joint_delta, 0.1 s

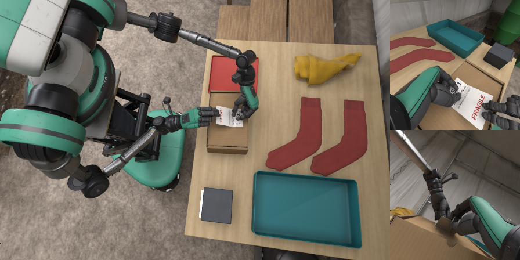R joints 1 19 -49 104 -104 -43 116, 459 12 134, 89 24 -38, 39 -1 92, 0, tips 15 38 124, 24 51 124, 6 52 126, -10 43 56, -22 42 51. L joints 50 19 -41 68 75 -71 7, 542 17 109, -46 -43 -77, -83 53 20, 1, tips 15 -34 125, 16 -56 125, 6 -44 74, -10 -40 66, -22 -39 59. Torso joints 296. Base. Camera 502 -318 996, -13 28 -95, 99 12 -10

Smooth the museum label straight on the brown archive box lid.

R501499501500501501499506t500495500i500505500m500505500r500500500l501499501 L499499497494497500498505t501499500i498490502m500500500r499500500l500500500 B500500500
